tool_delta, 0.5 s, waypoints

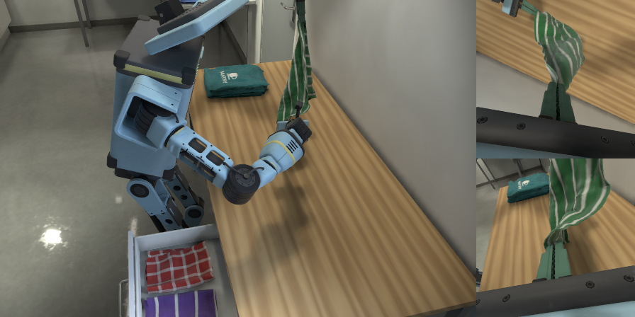R 198 873 1260, -4 48 88, 100 -3 6, 2. L 245 548 1499, 14 96 -25, -30 28 91, 2. Base. Camera 1893, 0 64 77, 100 0 0

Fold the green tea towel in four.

R500500500500500500498 L500500500500500500498 B500500500
